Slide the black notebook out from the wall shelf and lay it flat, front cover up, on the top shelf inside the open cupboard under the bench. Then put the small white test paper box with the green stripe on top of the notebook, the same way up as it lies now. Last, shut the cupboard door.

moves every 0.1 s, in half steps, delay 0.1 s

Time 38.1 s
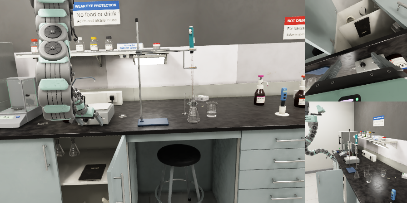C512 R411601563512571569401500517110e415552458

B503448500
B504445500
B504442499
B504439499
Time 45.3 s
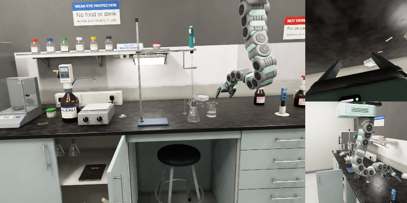C512 R640600713489571569401500484110e663554608

R455492612500456500500
R455490612501456502500
R457490611501458502500
R456490609500462500500
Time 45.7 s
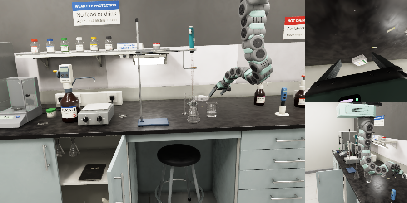C512 R632599736468571563411500455110e671548637

R457490605502470499500
R460492595502476499500
R466496572500486500500
R478496550500494500500
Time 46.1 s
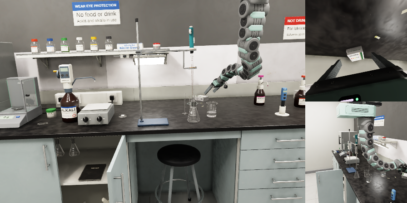C512 R624597756457570557420500440110e666544659

R487502524499498498500
hold
hold
hold
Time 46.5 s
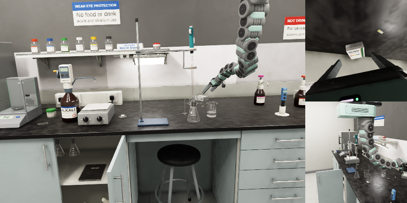C512 R623597759457571556421500439110e663543663

hold
hold
hold
R500498500
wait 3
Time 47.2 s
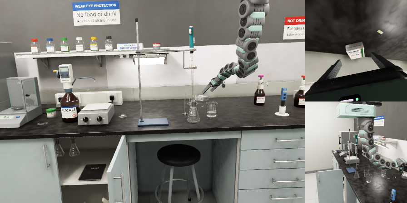C512 R623597759457571556421500439110e663543663

R496508506500500500497
R490516512
R482524521
R480534528
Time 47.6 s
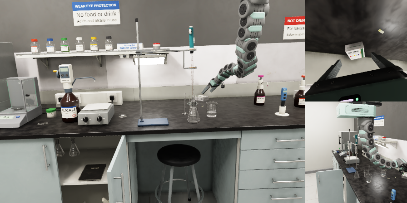C512 R621600761457571556421500439107e660543665

R476536534500500500497
R474536535
R479536529500500500497
R481532524
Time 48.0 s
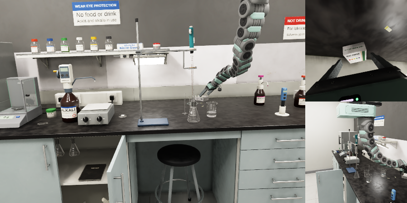C512 R615608768456570555421499438101e653543673

R485528522
R485524518
R488518515499502498500
R495514510
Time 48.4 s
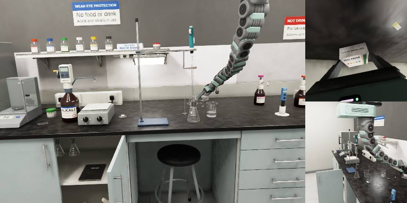C512 R612613772456570556421500439101e648541679

hold
hold
hold
R498500501500500500497
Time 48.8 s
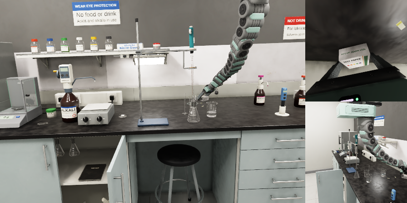C512 R612614773457571556421500439101e647540680

hold
hold
hold
hold
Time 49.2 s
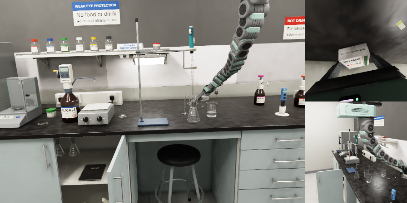C512 R612614773457571556421500439098e647540680

R500500500500500500497
hold
R500500500500500500497
hold
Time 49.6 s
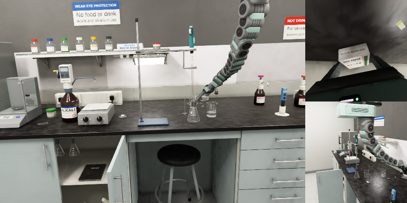C512 R612614773457571556421500439092e647540680

R500498500500500500497
hold
R500500500500500500497
hold
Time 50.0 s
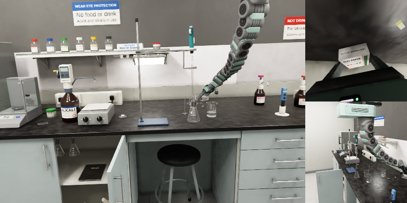C512 R612614773457571556421500439086e647540680

R500500500500500500497
hold
R500500500500500500497
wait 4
R502492499
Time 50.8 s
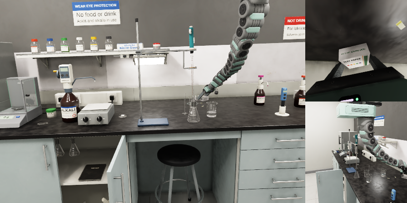C512 R612614773457571556421500439082e647540680

R503484497
R507470491
R513460483
R522458467
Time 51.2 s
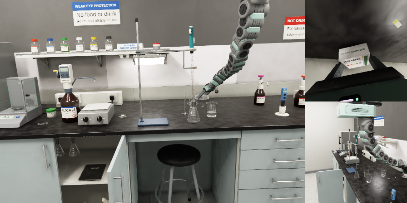C512 R613609772457571556421500439082e650541676

R530458449
R543464429
R551470412501504502500e578516408
R553480400501510502500
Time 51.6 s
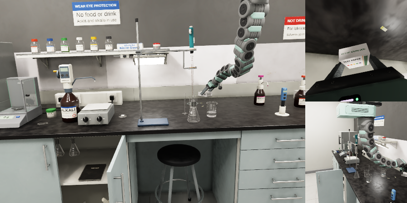C512 R620601760458571556420500440082e663544661

R551490393501518502500
R546498392499528503500
R542504387499534503500
R543506389501540502500
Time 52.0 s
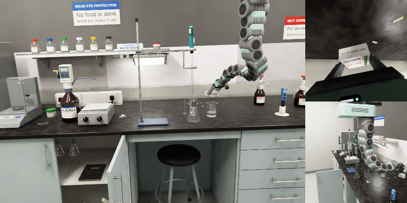C512 R630598738468571562412500453082e673547636

R542508387501542502500
R543506389499542503500
R546506390499542503500
R545506395501542502500
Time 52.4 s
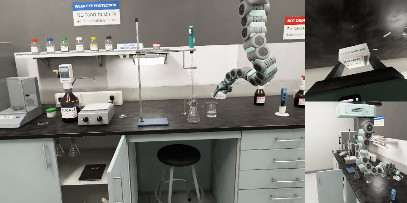C512 R639599714486571569402500481082e666552608

R546508396500542500500
R543506402500538500500
R540508409499534498500
R531504434499526498500
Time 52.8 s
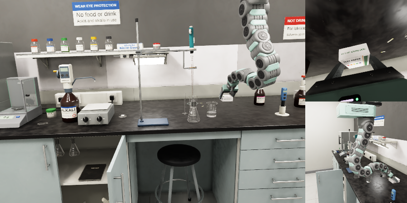C512 R647600693505571570400499509082e654553585

R522506456499518498500
R514504480500510500500
R505504490
hold
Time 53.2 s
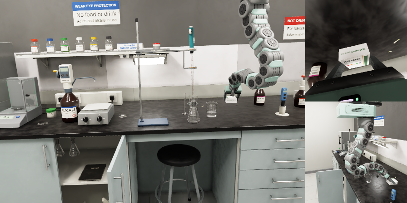C512 R651600685513571569402499520082e652552580

hold
hold
B499500500
B496501500
B489502500
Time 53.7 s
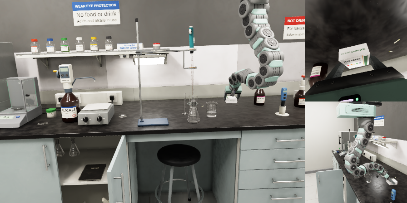C512 R651601685513571569402499520082e652552579

B481503500
B473505500
B465506501
B458507501
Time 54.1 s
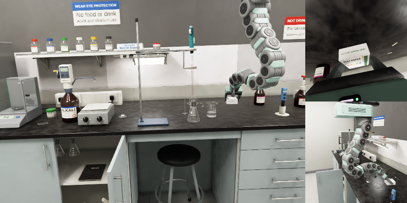C512 R649601676513571569402499520082e649552568

B452509501
B447510500
B442510500
B438511501
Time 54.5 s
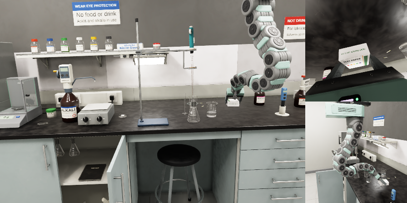C512 R644601654513571569402499520082e644552545

B435512501
B433512501
B431512501
B430512501
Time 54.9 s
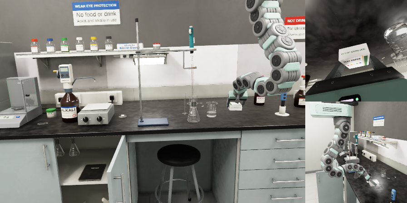C512 R637601625513571569402499519082e638552516

B431512501
B433512501
B435512501
B438511500
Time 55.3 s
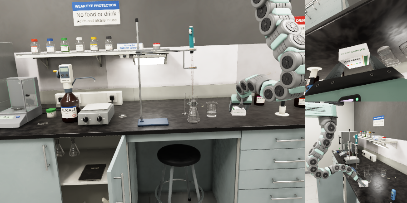C512 R631601595513571569402499519082e632552487

B442510500
B447509501
B453509501
B460508501
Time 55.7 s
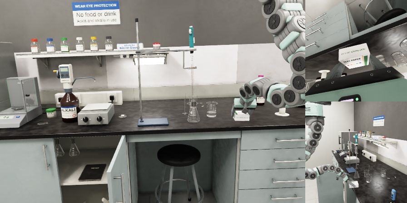C512 R625601571513571569402499519082e627552463

B466506500
B473504500
B481503500
B489502500
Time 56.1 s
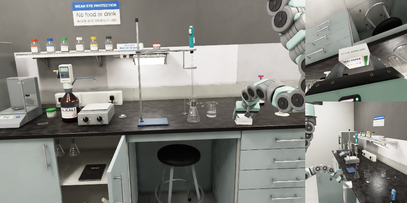C512 R622601557513571569402499519082e624552451

hold
B500503500
B501508501
B500514501
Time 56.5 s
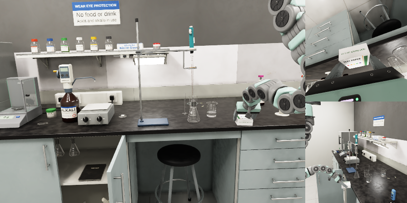C512 R621601555513571569402499519082e622552450

B499519500
B499524500
B499528501
B499532501
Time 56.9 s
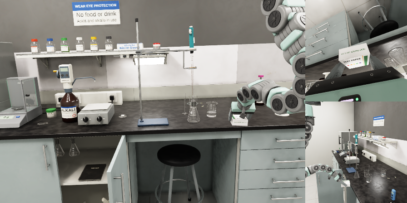C512 R612601555513571569402499519082e612552450

B499537501
B499542501
B499546501
B499549501
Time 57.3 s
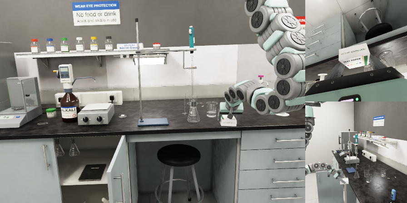C512 R595601555512571569402499518082e595552450

B499553501
B498557502
B498560502
B499562502
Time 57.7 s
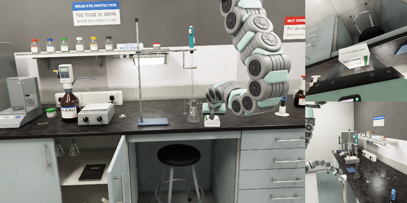C512 R570601555512571569402499518082e570552450

B499565501
B498568501
B498570502
B498571502
